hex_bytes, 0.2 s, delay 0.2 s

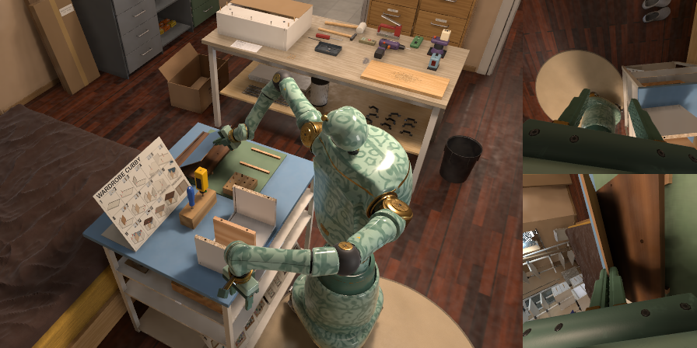R -219 1430 1725, -71 60 36, 54 80 -26, 2. L -64 1254 762, -2 100 -2, -69 0 73, 62. Base. Camera 1562, 0 69 72, 100 0 0

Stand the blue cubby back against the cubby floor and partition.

7FF79C79D800800800FFF800800800800800800702800800800
